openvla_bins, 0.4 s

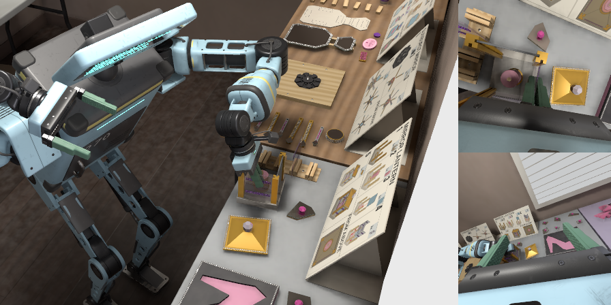R -263 -44 1103, 91 40 4, -31 76 -57, 110. L 84 81 1530, 36 75 56, -27 65 -71, 4. Base. Camera 1196, 0 -73 -68

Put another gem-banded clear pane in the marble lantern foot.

128 128 128 128 128 128 255 128 128 128 128 128 128 60 128 128 128
